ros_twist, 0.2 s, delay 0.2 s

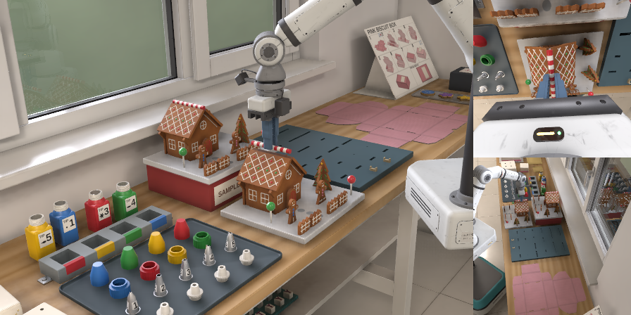R 124 554 171, 0 0 -100, 74 -68 0, 10. Base. Camera -1150 702 639, 93 -5 -36, -7 -100 -4

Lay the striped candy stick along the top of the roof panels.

twist: {linear: {x: 0.004, y: -0.001, z: -0.024}, angular: {x: 0.00, y: 0.00, z: 0.00}}
gripper: {position: 0.008}
cmd_vel: {linear: {x: 0.000, y: 0.000}, angular: {z: 0.00}}
